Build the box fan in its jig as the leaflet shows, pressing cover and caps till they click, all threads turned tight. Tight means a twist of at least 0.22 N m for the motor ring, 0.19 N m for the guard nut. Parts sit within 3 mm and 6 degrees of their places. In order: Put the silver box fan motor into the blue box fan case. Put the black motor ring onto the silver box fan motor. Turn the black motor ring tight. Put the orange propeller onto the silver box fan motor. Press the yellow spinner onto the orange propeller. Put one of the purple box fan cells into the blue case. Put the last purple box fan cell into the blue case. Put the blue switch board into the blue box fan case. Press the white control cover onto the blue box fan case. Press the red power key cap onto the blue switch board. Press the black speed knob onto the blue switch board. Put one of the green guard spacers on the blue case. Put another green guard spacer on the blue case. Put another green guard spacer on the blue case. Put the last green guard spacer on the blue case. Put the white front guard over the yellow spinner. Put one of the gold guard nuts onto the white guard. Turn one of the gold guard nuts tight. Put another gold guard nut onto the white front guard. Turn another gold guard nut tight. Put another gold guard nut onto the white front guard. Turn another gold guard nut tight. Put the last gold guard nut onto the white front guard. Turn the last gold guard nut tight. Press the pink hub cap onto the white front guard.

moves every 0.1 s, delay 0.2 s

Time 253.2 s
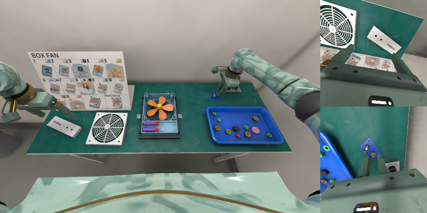C558 R589632356500600500500500600022e608566287 L391609305500600500400500500110e364544239

R499521498
R499516499
R500508500
hold
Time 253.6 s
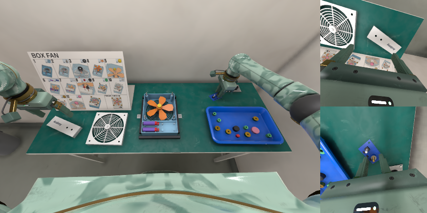C558 R588639356500600500500500600031e605569287 L391609305500600500400500500110e364544239

hold
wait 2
R500500500500500500469
hold
hold
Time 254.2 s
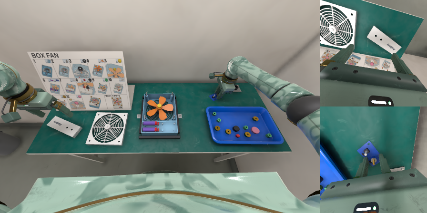C558 R588640356500600500500500600031e605570287 L391609305500600500400500500110e364544239

hold
R496493497
R490482492501502500500
R479476483500504500500
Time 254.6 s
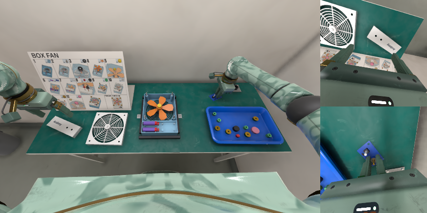C558 R588640356500600500500500600014e606569287 L391609305500600500400500500110e364544239

R465478473499506500500
R455481466499507500500
R452483464500507501500
R452485463499508501500
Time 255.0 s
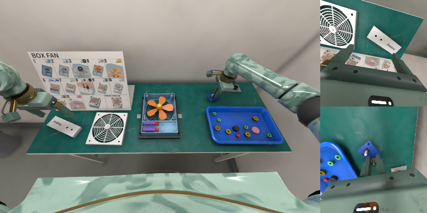C558 R576631347501600501507499600014e611567284 L391609305500600500400500500110e364544239

R452485463499508500500
R451485464499508500500
R451485464499508501500
R452485464499508501500
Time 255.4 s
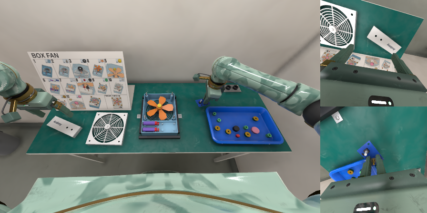C558 R556624331501600501518499598014e610566286 L391609305500600500400500500110e364544239

R452485463499507500500
R451486463499508500500
R450487463500508500500
R453494465500507500500
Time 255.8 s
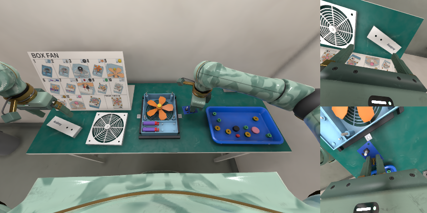C558 R535618316500600500530499596014e601564293 L391609305500600500400500500110e364544239

R460504470499506500500
R471513478499505501500e474514505
R486519489
R496516496
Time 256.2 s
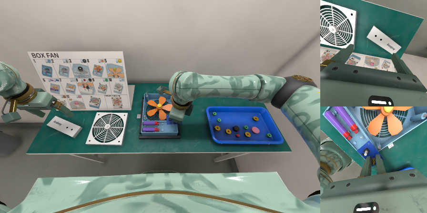C558 R516618302501600500539500592014e587565300 L392609305500600500400500500110e364544239

R499507499
hold
hold
hold
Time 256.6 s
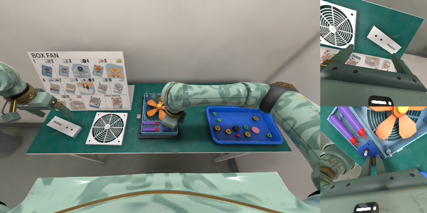C558 R514623300500600500541500591014e586569299 L391609305500600500400500500110e364544239

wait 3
R501501500
R502503500
R501507499
R500509499
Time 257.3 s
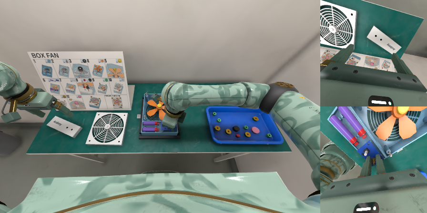C558 R514623300500600500541500591014e586569298 L391609305500600500400500500110e364544239

R500509499
R500506500501500500500
R501503500
R500501499
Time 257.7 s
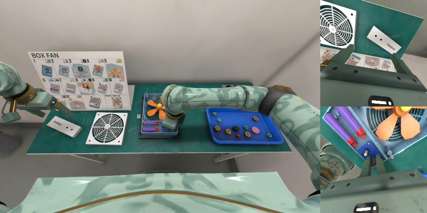C558 R514627300500600500541500591014e586572297 L391609305500600500400500500110e364544239

hold
hold
R501500500500500500510 L496505500500515500461
R501498500500500500509 L492511499500531500500
R505486500 L490515499500541499500
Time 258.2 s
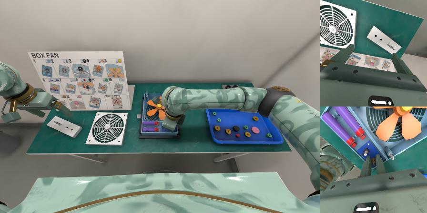C558 R514628300500600500541500591014e586572297 L391609305500600500400500503110e364545239

R514473503 L489517500501545500500
R532469503 L489517500501547500500
R547474502e545480486 L489517499501548500500
R556481503e552485475 L489517499501548500500
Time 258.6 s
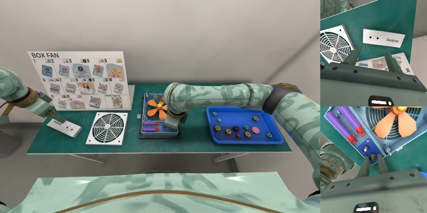C558 R518620300500600500541500591023e593565297 L387616305500600500420500561071e364545238

R560489503e553487466 L489517500500547500500
R561493503 L488517500500547500500
R562494502 L489517499501547500500
R562495502 L490516499501540500500
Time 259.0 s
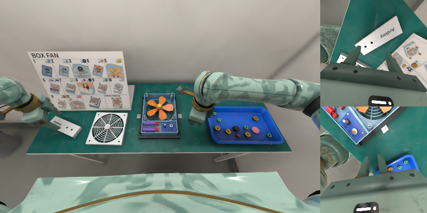C558 R543613302500600501541500591023e616559283 L382624305501600499480501598071e364548238

R562495503 L492514500501532501500
R561495503 L496513500501519500500
R560494503 L499512499500507500500
R558494503 L500508499
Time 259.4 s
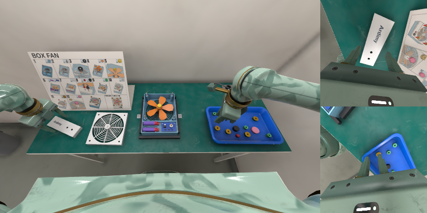C558 R569611303500600501541500591023e632550263 L378631305500600500534500594071e364551239

R552495503 L500502500
R538499501
R524501501
R511501501
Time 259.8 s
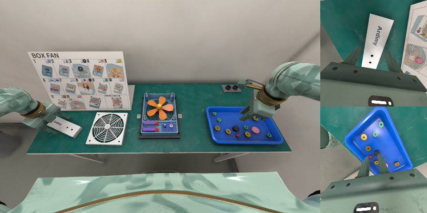C558 R593609305500600500541500591023e638542248 L378634305500600500537500593071e365552239

R503500500
hold
hold
L500508500
L500516500501501500500
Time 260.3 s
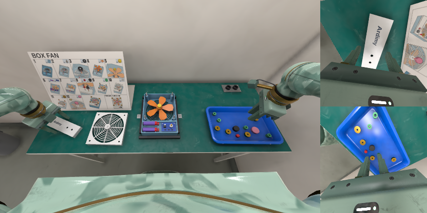C558 R597609305500600500541500591023e638542246 L378634305500600500537500593071e365552239

L500517499
L499513499
L500507499
hold
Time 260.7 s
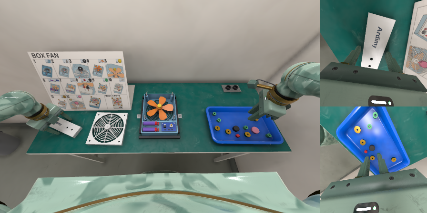C558 R597609305500600500541500591023e638542247 L377640305500600500537500593071e366556240

hold
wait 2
L500499500500500500460
L500499500500500500460
L500500500500500500460
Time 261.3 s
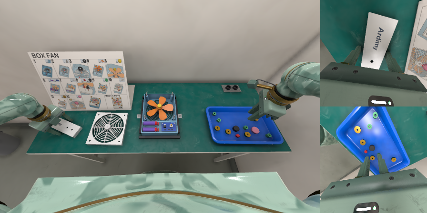C558 R597609305500600500541500591023e638542247 L377641305500600500537499593071e366556240

L500500500500500500490
L504492499500499500490
L511479499500499500490
L525472499500498500500
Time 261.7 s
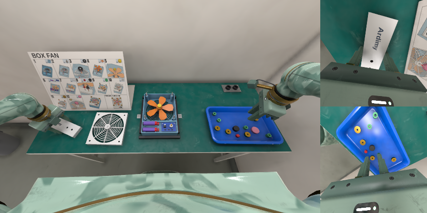C558 R597609305500600500541500591023e638542247 L378641305500600500537500593056e366555240

L544476498499496500500
L557481498499495500500
L561487497499495500500
L563490497500494499500
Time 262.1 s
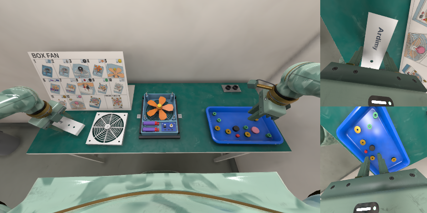C558 R597609305500600500541500591023e638542247 L392630304500600500533500594056e366554241

L563491497500494499500
L563491497500494500500
L562491498500494500500
L563491498500494500500
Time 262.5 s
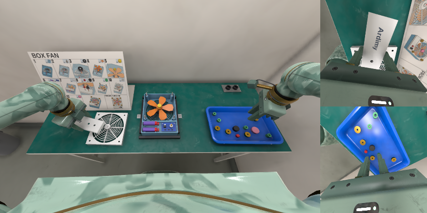C558 R597609305500600500541500591023e638542247 L419626303500600500525500597056e372565252

L562491497499494499500
L562491497500494499500
L562491497500494500500
L563490497500494500500
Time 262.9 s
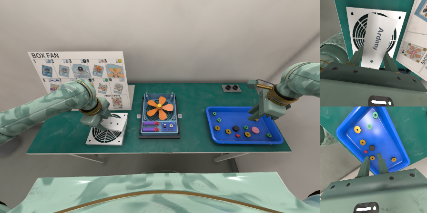C558 R597609305500600500541500591023e638542247 L446622302500600500516500599056e385574269

L563490497500494499500e550504540
L562491497500494499500e553502536
L561491497500494499500e555497532
L556491497500495499500e552495525
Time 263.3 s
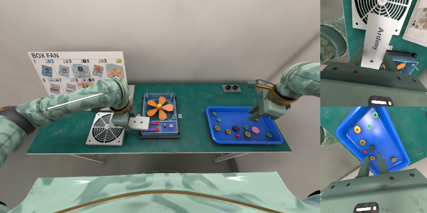C558 R597609305500600500541500591023e638542247 L474618301500600500507500600056e407575288

L547493497500496499500e544496517
R500500499 L532498498500497499500e530500508
L516505499500498499500
L506507500
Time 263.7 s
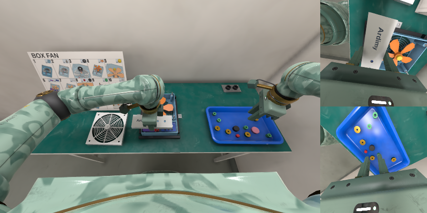C558 R597609305500600500541500591023e638542246 L496615300500600500501500600056e426573296

hold
hold
hold
hold
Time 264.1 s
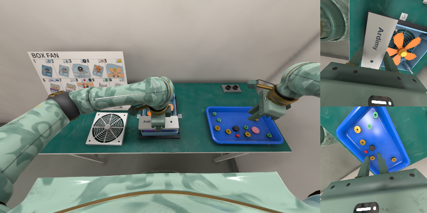C558 R597609305500600500541500591023e638542246 L499618300501600500499500600056e428575295

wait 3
L502502499
L503505499
L502508500
L501509500
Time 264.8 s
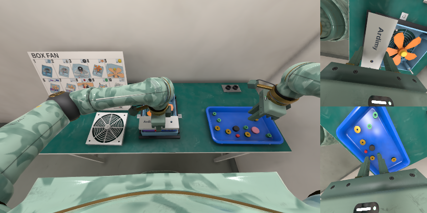C558 R597609305500600500541500591023e638542246 L500619300501600500499500600056e429576295

L500511499
L500511500
L500511500
L500511500
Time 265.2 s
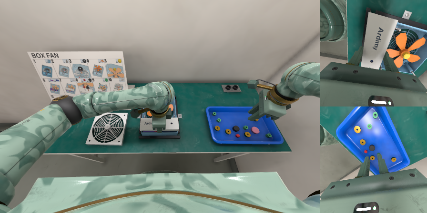C558 R597609305500600500541500591023e638542246 L500624300501600500499500600056e429579293

L500511499
L500510499
L500510500e501510493
L499514500
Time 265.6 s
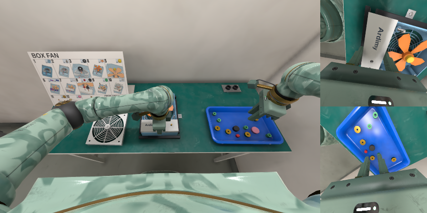C558 R597609305500600501541499591023e638542247 L500627301501600501499499600056e429582291

L499514500
hold
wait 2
L500510500
L500505500
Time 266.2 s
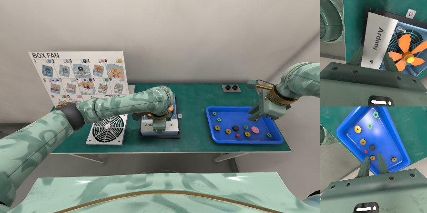C558 R597609305500600501541499591023e638542247 L500627301501600501499499600056e429583291

L500501500
L500498500
L500497500
hold
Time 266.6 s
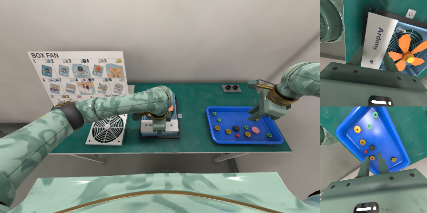C558 R597609305500600500541500591023e638542246 L500627300501600501499499600056e429582291

hold
hold
R500507493500514500507 L500498500500500500510
R500515487500529500500 L499496500500500500509
R500521482500538500500 L494485499
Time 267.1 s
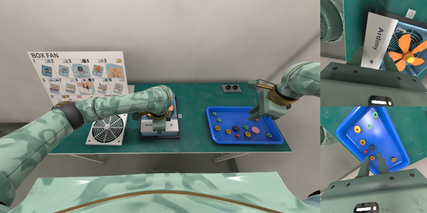C558 R597609304500600501543499590026e638541246 L500627300501600500499500600056e429582291

R500526479500543500500 L485474500
R499531480500542500500 L468471501e470479506
R500532483500535501500 L451475501e454481496
R499528490500521501500 L440483502e445486486
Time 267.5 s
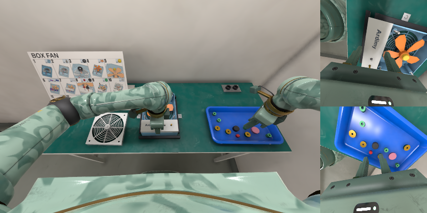C558 R597620297501600500586499551030e639542243 L495619301501600501499499600065e422575294

R500521496500508500500 L437490502e443489477
R500511499 L436495502e445491469
L436496502e447490463
L436496501e451488460
